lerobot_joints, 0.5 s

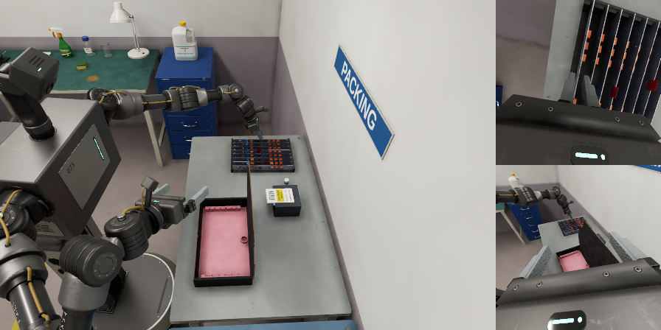R joints 76 48 -32 129 -63 10 -90, 471 -121 481, 31 89 -34, 94 -22 27, 110. L joints 56 47 -29 35 -62 -30 -124, 650 624 60, 42 4 -91, 11 -99 0, 14. Torso joints 815. Base. Camera 664 -607 1086, -4 70 -71, 100 8 2
{"right_j1.pos": 75.7, "right_j2.pos": 48.4, "right_j3.pos": -32.0, "right_j4.pos": 128.9, "right_j5.pos": -62.9, "right_j6.pos": 9.5, "right_j7.pos": -90.0, "right_grip.pos": 100, "left_j1.pos": 56.0, "left_j2.pos": 46.9, "left_j3.pos": -28.5, "left_j4.pos": 35.4, "left_j5.pos": -62.4, "left_j6.pos": -29.7, "left_j7.pos": -124.1, "left_grip.pos": 13, "t1.pos": 814.5, "forward.pos": 0.0, "left.pos": 0.0, "turn_left.pos": 0.0}

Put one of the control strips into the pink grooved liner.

{"right_j1.pos": 75.7, "right_j2.pos": 48.5, "right_j3.pos": -32.0, "right_j4.pos": 129.0, "right_j5.pos": -62.9, "right_j6.pos": 9.5, "right_j7.pos": -89.9, "right_grip.pos": 100, "left_j1.pos": 54.9, "left_j2.pos": 45.1, "left_j3.pos": -30.1, "left_j4.pos": 31.6, "left_j5.pos": -57.4, "left_j6.pos": -27.4, "left_j7.pos": -127.6, "left_grip.pos": 13, "t1.pos": 814.5, "forward.pos": 0.0, "left.pos": 0.0, "turn_left.pos": 0.0}
